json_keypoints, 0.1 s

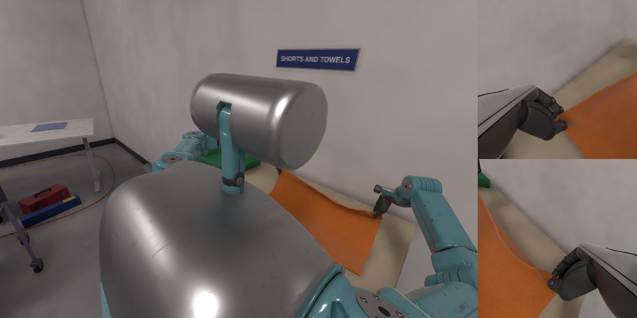R 672 -103 940, -7 20 -98, 94 34 0, 0, tips 18 42 122, 19 59 125, 3 56 124. L 648 319 950, 0 -21 -98, -100 0 0, 0, tips 16 -42 123, 25 -54 125, 5 -51 124. Base. Camera -110 -242 1438, 60 68 -42, 76 -65 2
{"right": {"points": [680.6, -126.1, 1057.1, 663.0, -106.1, 939.7, 681.8, -99.2, 939.7], "thumb": [18.1, 42.4, 121.7], "index": [18.9, 58.9, 125.0], "middle": [3.4, 55.8, 124.0]}, "left": {"points": [648.9, 343.8, 1067.8, 638.4, 319.0, 950.4, 658.4, 318.9, 950.3], "thumb": [16.3, -41.7, 123.2], "index": [24.7, -53.6, 125.0], "middle": [4.8, -51.4, 124.1]}, "base": [0.0, 0.0, 0.000]}

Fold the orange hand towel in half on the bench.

{"right": {"points": [691.6, -126.8, 1057.1, 674.4, -107.0, 939.6, 693.2, -100.2, 939.7], "thumb": [18.4, 62.8, 111.9], "index": [19.6, 39.9, 116.9], "middle": [4.2, 48.6, 120.4]}, "left": {"points": [659.9, 344.6, 1067.7, 650.6, 319.8, 950.3, 670.5, 319.9, 950.4], "thumb": [18.5, -66.8, 111.0], "index": [19.3, -35.7, 116.1], "middle": [4.6, -44.2, 119.9]}, "base": [0.0, 0.2, 0.000]}
